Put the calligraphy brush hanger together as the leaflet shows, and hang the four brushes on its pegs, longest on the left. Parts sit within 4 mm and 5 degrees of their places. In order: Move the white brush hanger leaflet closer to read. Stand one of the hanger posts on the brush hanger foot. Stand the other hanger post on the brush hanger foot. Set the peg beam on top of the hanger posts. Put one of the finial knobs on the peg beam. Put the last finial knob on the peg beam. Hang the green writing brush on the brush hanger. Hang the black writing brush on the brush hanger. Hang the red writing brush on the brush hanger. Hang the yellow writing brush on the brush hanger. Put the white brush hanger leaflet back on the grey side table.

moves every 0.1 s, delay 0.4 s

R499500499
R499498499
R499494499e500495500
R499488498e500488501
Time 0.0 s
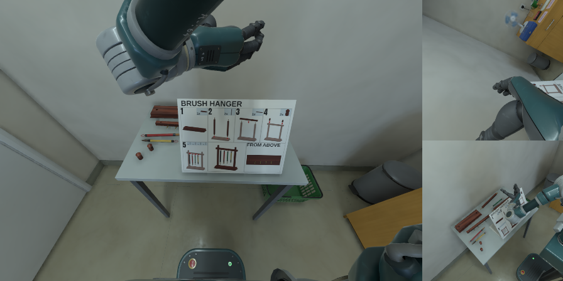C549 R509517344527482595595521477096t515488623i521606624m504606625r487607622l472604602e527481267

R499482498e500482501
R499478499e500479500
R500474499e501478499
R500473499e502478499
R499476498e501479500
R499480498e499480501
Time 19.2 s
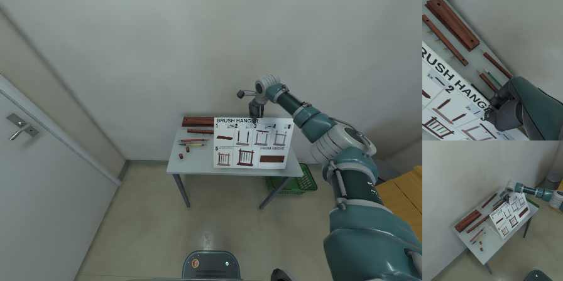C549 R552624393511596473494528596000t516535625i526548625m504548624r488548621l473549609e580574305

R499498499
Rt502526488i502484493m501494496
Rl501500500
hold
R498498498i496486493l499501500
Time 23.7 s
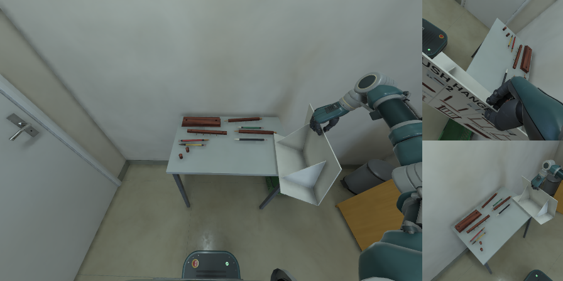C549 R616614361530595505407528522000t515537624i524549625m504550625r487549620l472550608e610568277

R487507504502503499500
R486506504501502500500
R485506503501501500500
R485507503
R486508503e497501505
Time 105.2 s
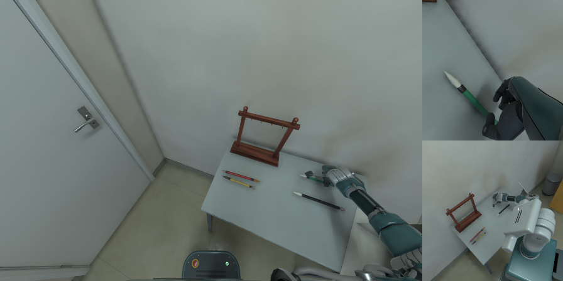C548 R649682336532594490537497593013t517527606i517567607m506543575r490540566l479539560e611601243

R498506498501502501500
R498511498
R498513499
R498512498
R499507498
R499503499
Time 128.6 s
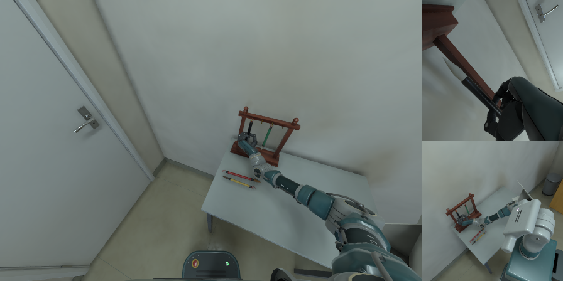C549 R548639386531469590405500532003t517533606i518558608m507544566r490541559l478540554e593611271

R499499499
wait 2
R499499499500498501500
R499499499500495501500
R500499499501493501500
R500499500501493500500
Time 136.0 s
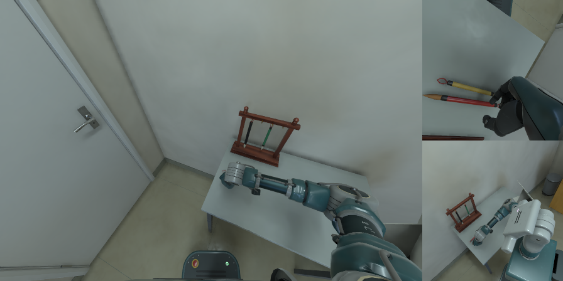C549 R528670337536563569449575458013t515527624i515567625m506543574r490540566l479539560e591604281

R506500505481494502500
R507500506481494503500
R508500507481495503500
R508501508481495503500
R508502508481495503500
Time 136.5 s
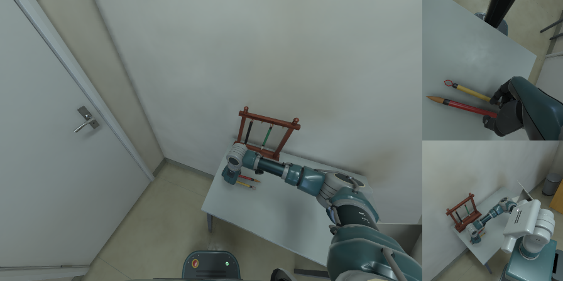C549 R530671338529583547455556430013t515527624i515567625m506543574r490540566l479539560e587600288

R509502508481495503500
R509503508482495503500
R508504508484496503500
R506507506487496501500
R504507504490497500500
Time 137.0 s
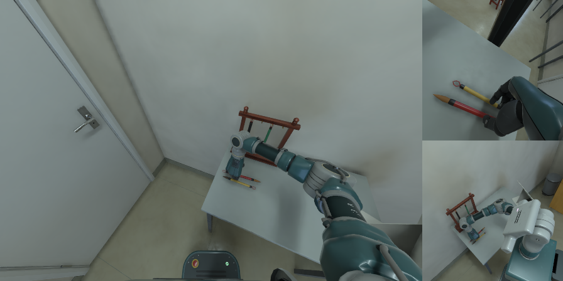C549 R534673341520596518461525411013t515527624i515567625m506543574r490540566l479539560e578599295

R501508501494498499500
R500509499
hold
R500502498
hold
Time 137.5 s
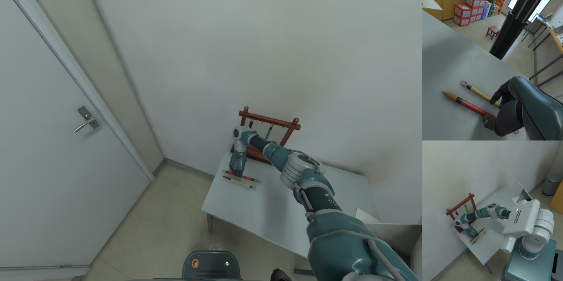C549 R538676344516599495467501406013t515527624i515567625m506543574r490540566l479539560e563600302

hold
hold
hold
R497503499500499500500
R496507499
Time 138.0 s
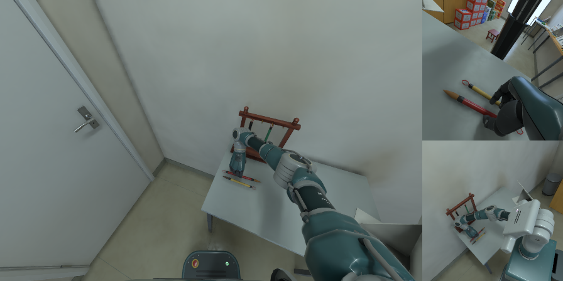C549 R538678344516598495467500405013t515527624i515567625m506543574r490540566l479539560e562600302

R496511498500499501500
R497513498
R498511498
R499507499
R499503499
hold
R500501498
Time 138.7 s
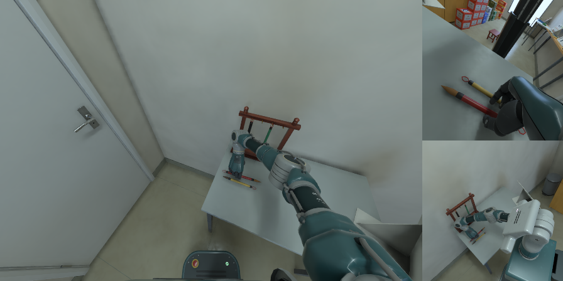C549 R536684344515599495469500405013t515527624i515567625m506543574r490540566l479539560e556602302

Rt499501500i500497500
Rt499504500i500495500
hold
Ri501494500
Rt500504500i501493499
Ri501493499
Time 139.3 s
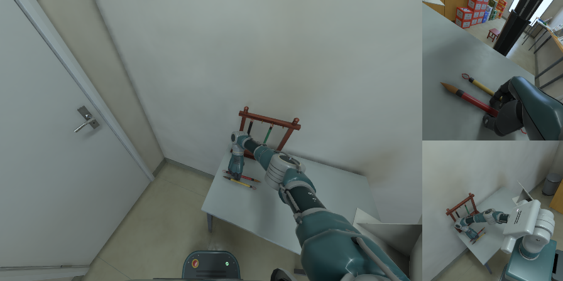C549 R536685344515599495469500405012t515527624i515566626m506543574r490540566l479539560e555602303

Rt500503500i500492499
Rt500503500i500495500
Rt500501500i500498499r500500499
Rt501505498i501494497m500500497r500500497l500500498
hold
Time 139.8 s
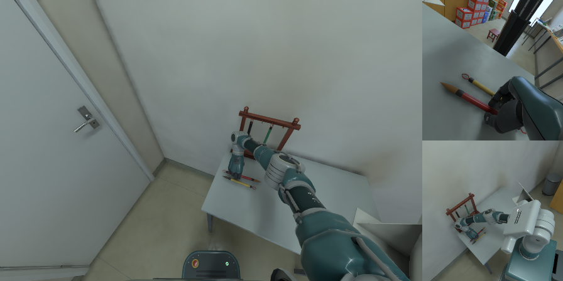C549 R536685345515599495469500405003t515533624i516559625m506543574r490540566l479539560e555602303

Rt501507498i501493498m500500497r500500497l501500497
Rm500500497r500500497
Rm500500497r500500497l501501498
Rm500500497r500500497l500500498
R500499498
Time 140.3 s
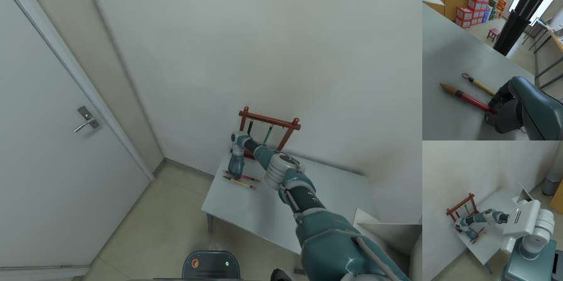C549 R536685345515599495469500405002t515533624i516558625m506544571r490540564l479539558e555602303

R500494498m500500497r500501497l500500498
R499487497500501500500
R498485497503502500500i501495499m500500497l500501498
R497486497508504499500t500504499i500497499m500500499r499501500l500501499
R495488495512505497500m500500501l500501500
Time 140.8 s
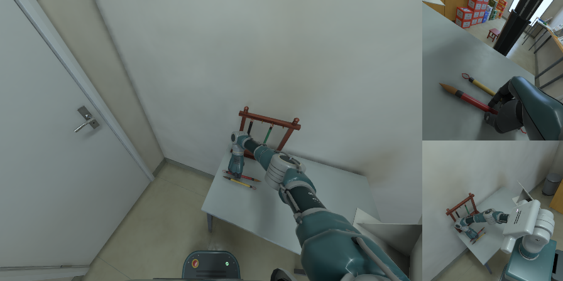C549 R536684344515599495469500405002t515533624i516557625m506544568r490540560l479540555e556602302

R493489493515505495500r500501501l500500501e533495489
R491491492516505494500i501496499m500500502r500500502
R491492494517506493500
R492494494517506493500
R493494495518506494500
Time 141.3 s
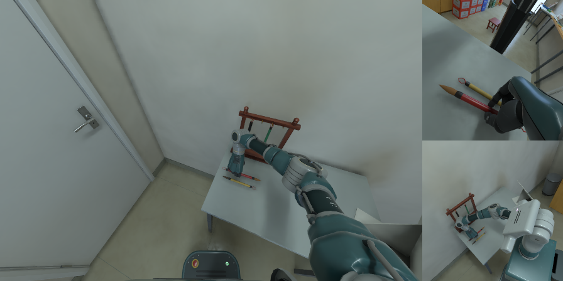C549 R535678343520598509463516409002t515533624i516558625m507544567r490541559l478541553e571601298

R495493496518507496500
R496493497518507497500
R497493498518507498500
R497493499518508499500
R499492500518508500500
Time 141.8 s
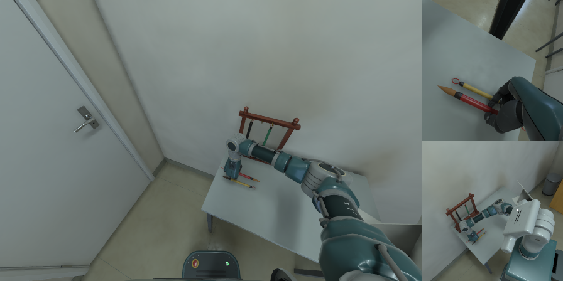C549 R532674342533587536456548424002t515534624i516558625m507544568r490541560l478540554e582600292

R501491501517508501500
R502490502517508503500
R503489503517508504500
R504490503517508505500
R505489504517508506500
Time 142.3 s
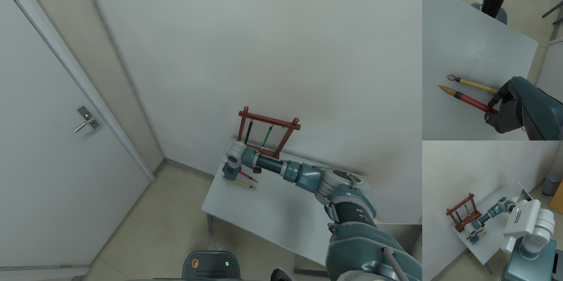C549 R532669343541572556447568450002t515534624i516558625m507544568r490541560l478540554e589600287

R505488505517508508500
R506487505516507509500
R507488505516507509500
R507487506516507509500
R507487507515507510500
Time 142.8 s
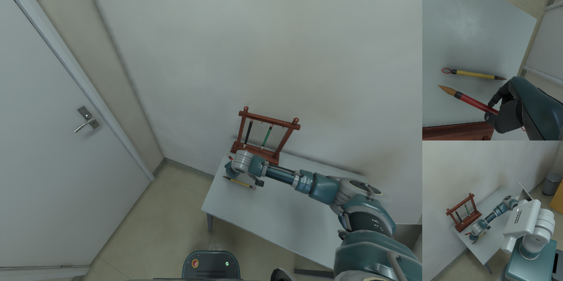C549 R535663346543558569434573481002t515534624i516558626m507544568r490541560l478540554e596600278

R508486508515506511500
R509486508515506511500
R509485508515505511500
R509485508515505512500
R510485509514505512500
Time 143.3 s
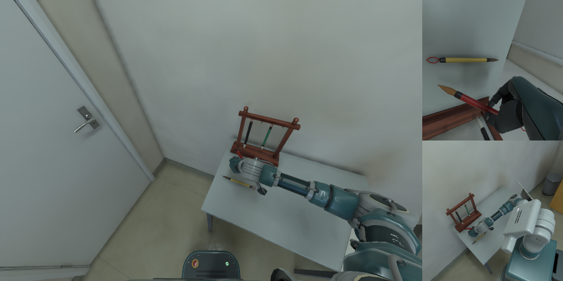C549 R539656351544546577421560509002t515534624i516558626m507544568r490541560l478540554e603600268

R510484510514505513500
R511483512514505513500t501504500l501500501
R511483512514504513500
R512483514514504512500
R512483517514504511500t501504499
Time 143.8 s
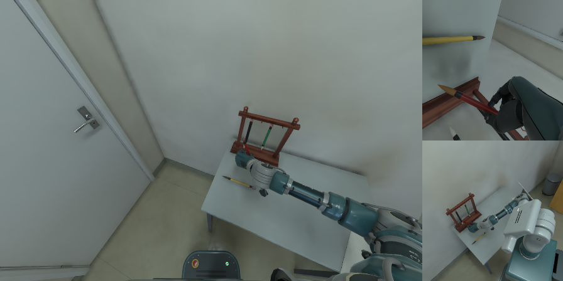C548 R545647356543535583412536530002t515534624i516558625m507544568r490541560l478540554e607601259

R511484520514504510500
R509489521512505508500
R507495519510505505500
R505500515506504502500
R503501510503502501500
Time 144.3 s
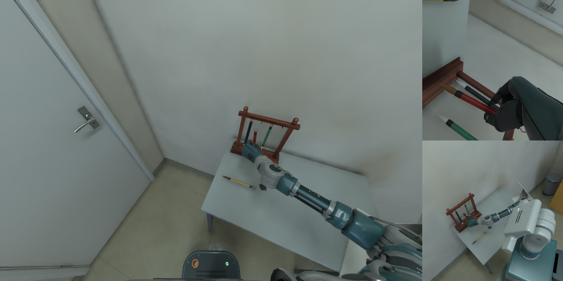C548 R552638365543524587410507543002t515533625i516558625m507544568r490541561l479540555e605607251

R502500505
R500500501501501500500
hold
hold
R501499502500497500500
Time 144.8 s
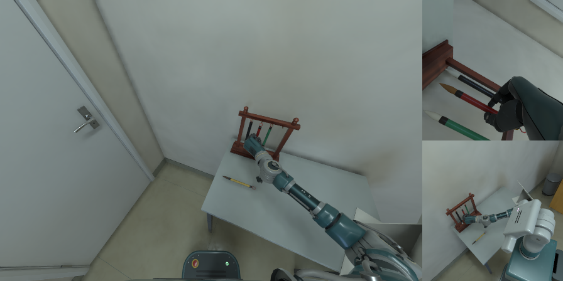C549 R555638372547518586412498548003t515533625i516558625m507544568r490541561l479540555e599615251

R503499506500494500500
R505499509500495499500
R505501509
R503502509500499500500
R502503509
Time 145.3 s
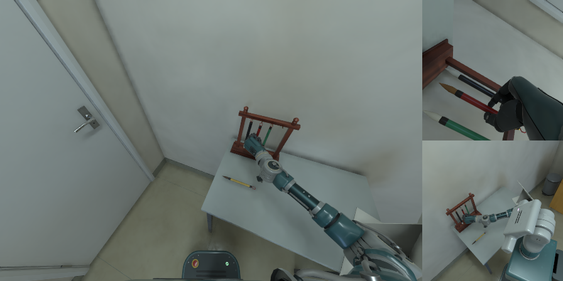C548 R556638374544517588411497545003t515533625i516558625m507544568r490541561l479540555e599614251

R501504505
R500504502
hold
R499500499
hold
